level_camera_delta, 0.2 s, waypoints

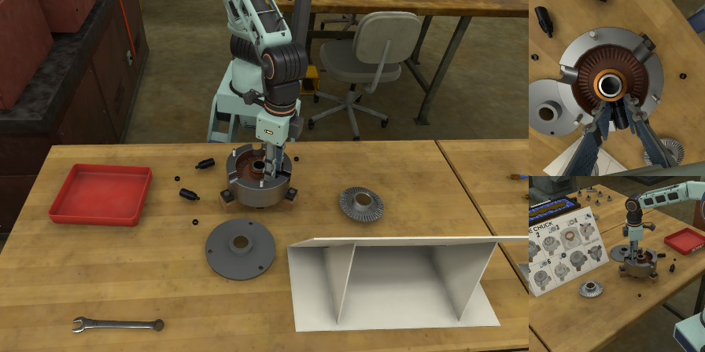R 55 611 598, 0 100 0, 43 0 90, 25. Base. Camera 1583, 4 73 69, 100 -6 0

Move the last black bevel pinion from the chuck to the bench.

R500500500500500500475
